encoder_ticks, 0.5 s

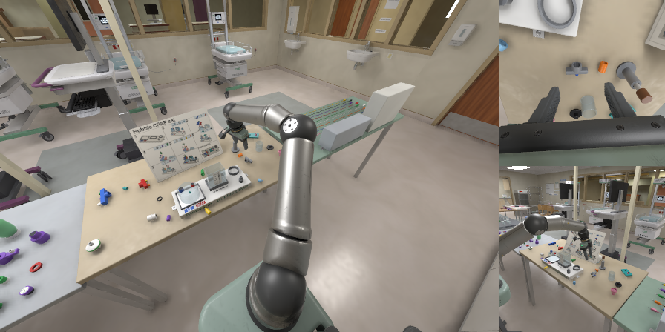R joints 49 54 58 76 -61 69 -92, 655 -241 158, 13 -23 -96, 95 29 6, 64. Torso joints 489. Base. Camera 2 107 705, 61 -38 -69, -52 -85 0
2607,2660,2702,2915,1356,2834,1000,64,489,0,0,2048

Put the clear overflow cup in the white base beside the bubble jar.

2585,2757,2631,2768,1249,2757,829,64,489,0,0,2048
